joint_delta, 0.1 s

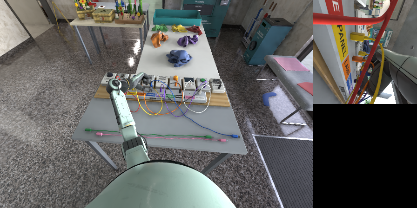R joints -29 34 79 -67 -83 -2, 736 103 81, 9 -87 -49, 99 4 12, 2, tips 22 40 129, 25 68 132, 8 54 76, -14 52 67. Torso joints 503. Base. Camera 106 8 678, 63 7 -77, 11 -99 0

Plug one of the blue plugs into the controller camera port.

R500501498500500500498t502512495i502489493m500500499r500500500 B500500500
